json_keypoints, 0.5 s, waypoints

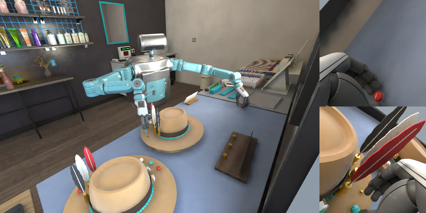R 536 -349 886, 0 0 -100, 87 -50 0, 25, tips 15 27 124, 24 67 125, 6 67 125. L 696 399 815, 0 0 -100, -98 18 0, 25, tips 15 -27 124, 24 -66 126, 6 -67 125. Base. Camera 1140 -666 1320, -74 52 -44, 60 80 -6
{"right": {"points": [536.5, -348.8, 1005.7, 516.7, -337.4, 885.7, 555.7, -359.7, 885.6], "thumb": [15.0, 27.0, 124.1], "index": [24.2, 66.7, 125.4], "middle": [6.4, 66.9, 125.2]}, "left": {"points": [696.2, 398.2, 935.1, 674.1, 402.5, 815.2, 718.4, 394.6, 815.1], "thumb": [14.8, -26.6, 124.4], "index": [24.3, -66.3, 125.5], "middle": [6.2, -66.8, 125.2]}, "base": [0.0, 0.0, 0.000]}

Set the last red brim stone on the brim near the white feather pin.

{"right": {"points": [536.4, -348.8, 1005.7, 516.7, -337.5, 885.7, 555.6, -359.7, 885.6], "thumb": [14.9, 27.3, 124.1], "index": [24.1, 66.8, 125.4], "middle": [6.4, 67.0, 125.1]}, "left": {"points": [696.4, 398.8, 935.7, 679.8, 401.1, 815.7, 713.1, 395.1, 815.7], "thumb": [14.8, -32.6, 124.4], "index": [24.3, -60.3, 125.5], "middle": [6.2, -61.8, 125.1]}, "base": [0.1, -0.1, 0.000]}
